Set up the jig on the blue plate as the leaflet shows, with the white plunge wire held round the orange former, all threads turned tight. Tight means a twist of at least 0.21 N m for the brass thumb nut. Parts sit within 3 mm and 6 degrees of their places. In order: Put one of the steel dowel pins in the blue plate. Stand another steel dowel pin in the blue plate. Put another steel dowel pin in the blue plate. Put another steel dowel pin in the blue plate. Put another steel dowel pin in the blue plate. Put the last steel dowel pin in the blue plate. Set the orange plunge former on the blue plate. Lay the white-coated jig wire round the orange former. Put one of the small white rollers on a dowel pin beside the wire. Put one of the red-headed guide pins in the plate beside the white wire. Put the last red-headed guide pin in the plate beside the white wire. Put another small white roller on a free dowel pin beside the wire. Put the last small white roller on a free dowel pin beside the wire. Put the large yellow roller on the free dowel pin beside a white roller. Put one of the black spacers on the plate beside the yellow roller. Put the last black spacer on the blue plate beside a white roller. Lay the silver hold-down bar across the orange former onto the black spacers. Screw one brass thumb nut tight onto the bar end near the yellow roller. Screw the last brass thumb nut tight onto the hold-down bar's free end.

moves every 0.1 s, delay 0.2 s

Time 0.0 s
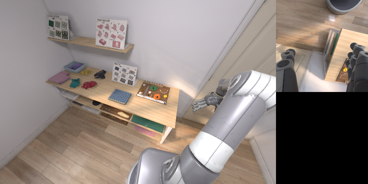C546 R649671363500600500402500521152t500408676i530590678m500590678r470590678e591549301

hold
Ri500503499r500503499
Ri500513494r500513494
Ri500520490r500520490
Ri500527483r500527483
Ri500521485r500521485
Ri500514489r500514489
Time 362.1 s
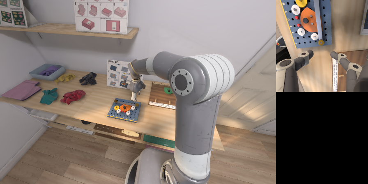C546 R499644377502600503537496593050t500463676i530625657m500536678r470625657e536532294

hold
hold
hold
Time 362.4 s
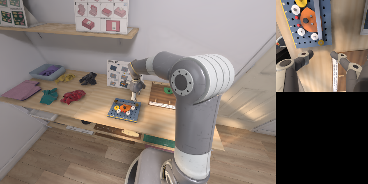C546 R499644377502600503537496593050t500463676i530625657m500536678r470625657e536532294

done
